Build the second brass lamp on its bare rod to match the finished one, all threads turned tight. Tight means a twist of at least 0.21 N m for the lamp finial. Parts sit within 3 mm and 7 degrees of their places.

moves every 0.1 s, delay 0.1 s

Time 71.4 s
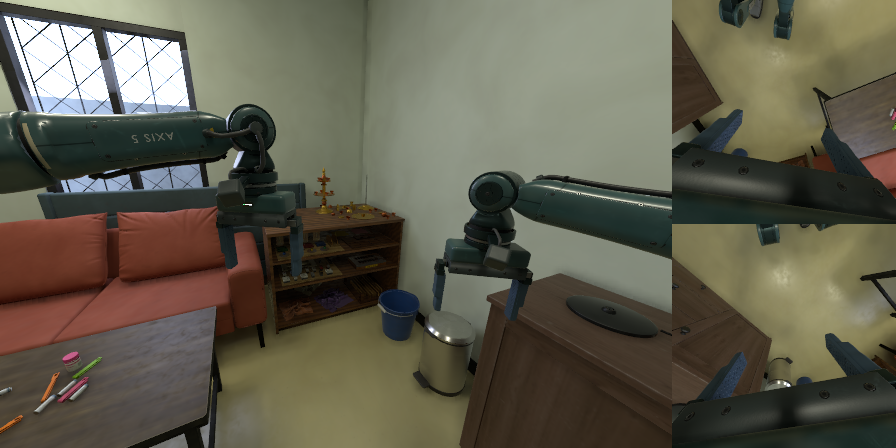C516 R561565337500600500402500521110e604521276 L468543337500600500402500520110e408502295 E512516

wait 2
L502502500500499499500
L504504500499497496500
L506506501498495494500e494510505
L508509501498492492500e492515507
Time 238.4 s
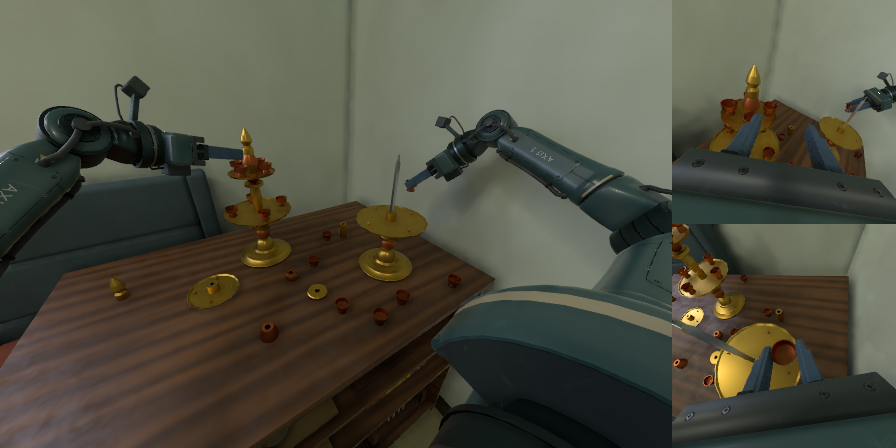C528 R549548401439568542556500583032e606537310 L443521373551525582585500447060e410543262 E461529

R481505503500481500500
R481505502500481500500
R482505502500482500500
R483504502500483500500
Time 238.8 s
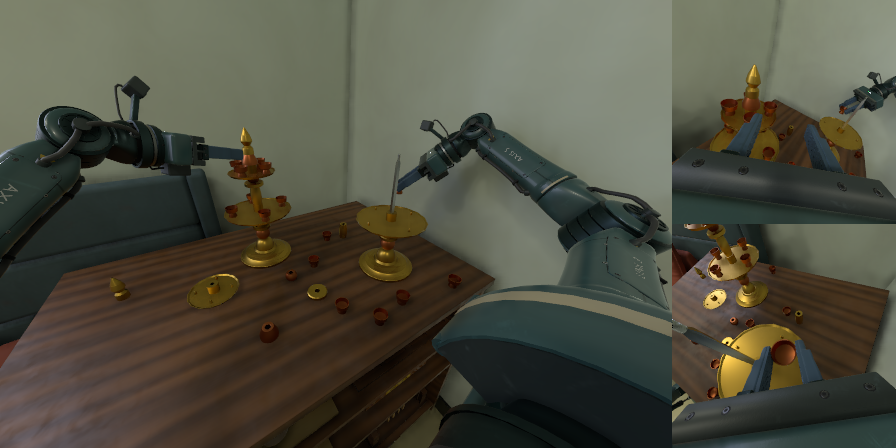C528 R542550402431568525534500594032e599541321 L443521373551525582585500447060e410543262 E461529

R484504502500484499500
R484504502500484499500
R485505502500484500500
R486505502500485500500
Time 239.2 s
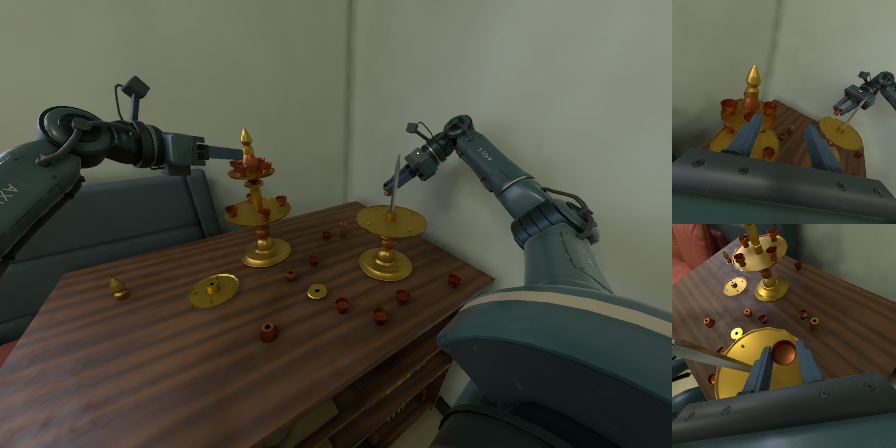C528 R534552403427568505507500600032e588544331 L443521373551525582585500447060e410543262 E461529

R486504502500486500500
R487504501500486500500
R490507501500488500500
R492509501500491499500
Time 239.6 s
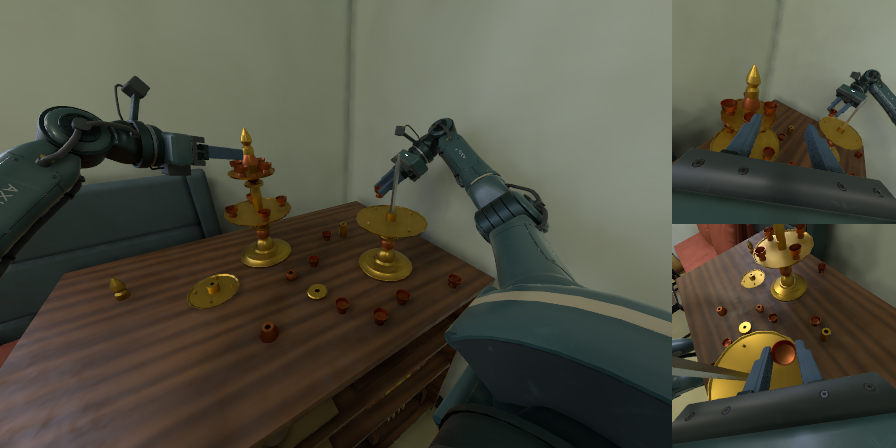C528 R529554403427568489485500599032e576544338 L443521373551525582585500447060e410543262 E461529

R496509501
R498508500500498500500
R500506500
hold
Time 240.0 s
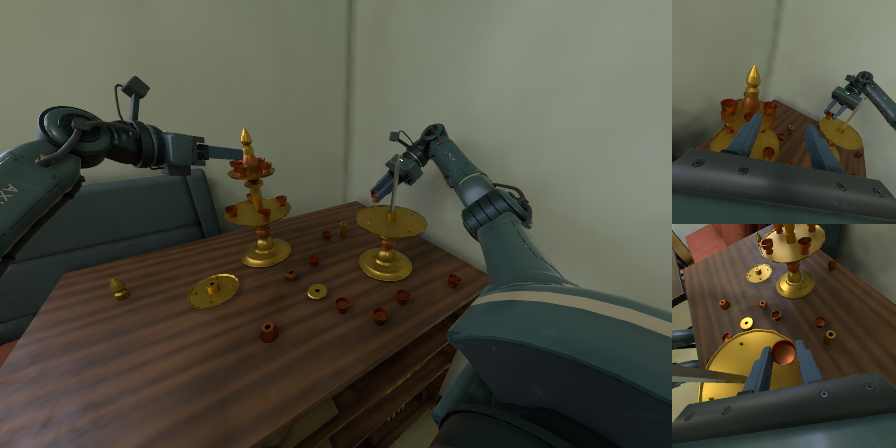C528 R527558404429568485479500598032e571543341 L443521373551525582585500447060e410543262 E461529

hold
hold
R502504501
R502508501
R502510501
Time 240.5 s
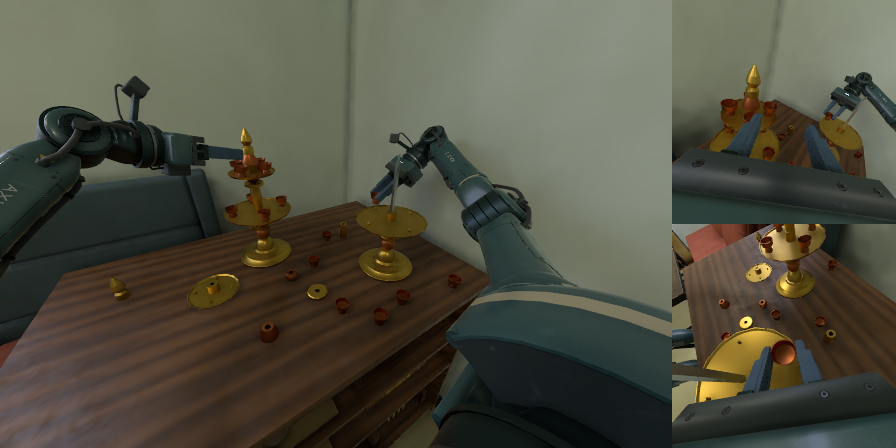C528 R527559404429568485479500598032e571544341 L443521373551525582585500447060e410543262 E461529

R501509501
R500508500
R500508500
R500507500
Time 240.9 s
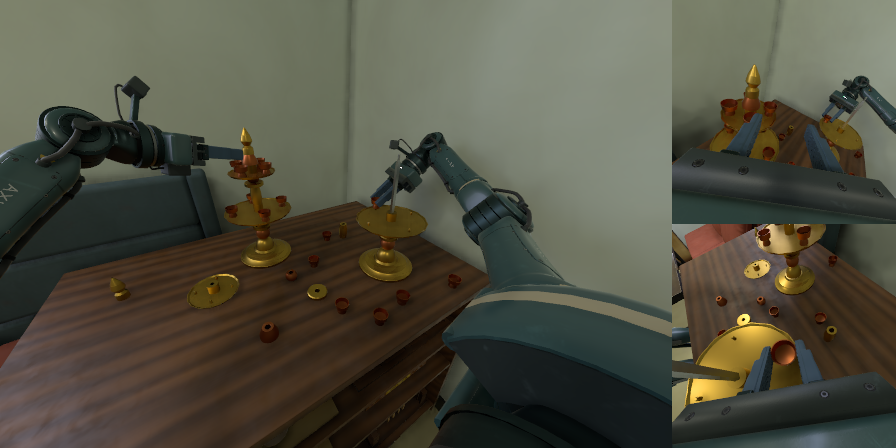C528 R528563404429568485479500598032e572545340 L443521373551525582585500447060e410543262 E461529

R500505500
hold
R500501500
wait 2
R500501500500500500512
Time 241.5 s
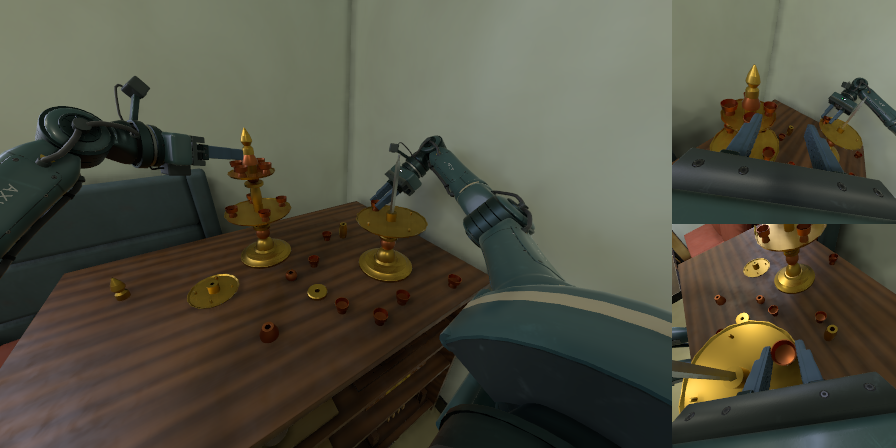C528 R528565404428568485479500598032e572547340 L443521373551525582585500447060e410543262 E461529

R500500500
R501494500
R502488500
R503481501500501499500
